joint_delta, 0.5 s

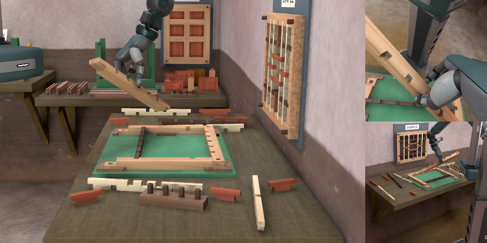R joints -53 38 98 70 -134, 345 314 198, 36 -24 -90, -92 -26 -30, 13, tips 15 28 124, 15 67 125, 7 45 63. Torso joints 717. Base. Camera 1269 -735 413, -57 79 -22, 81 58 1

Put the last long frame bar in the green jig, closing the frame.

R482569496566259487t502523493i503478493m500500500 B500500500
